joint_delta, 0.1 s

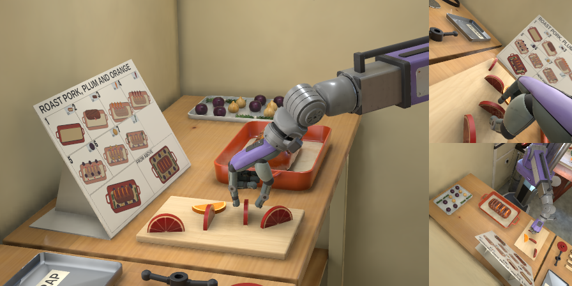R joints -57 84 81 -24 -54 42, 447 532 53, 0 0 -100, 91 41 0, 13, tips 15 25 122, 15 70 123, 6 36 85, -9 31 78, -18 32 70. Torso joints 672. Base. Camera -222 1684 648, 51 -79 -33, -84 -54 -2

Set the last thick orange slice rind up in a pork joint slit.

R500504500501497498500t500501500i500500500m500500501r500500499l500500500 B500500500
